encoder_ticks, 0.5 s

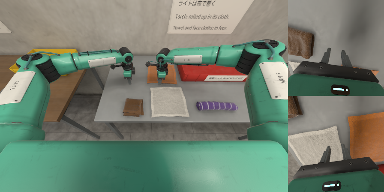R joints 93 26 -110 88 -87 72 -29, 629 -113 95, -1 0 -100, 100 0 -1, 36. L joints 85 27 -97 88 85 -80 -29, 634 105 99, 1 0 -100, 100 0 1, 36. Torso joints 647. Base. Head 0 55. Camera 129 1 626, 57 0 -82, 0 -100 0
3107,2349,801,3053,1063,2868,1719,36,3016,2356,943,3044,3020,1136,1717,36,647,0,0,2048,2048,2674

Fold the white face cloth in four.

3108,2348,801,3053,1063,2868,1720,36,3016,2357,943,3045,3021,1136,1717,36,647,1,-132,2048,2048,2673
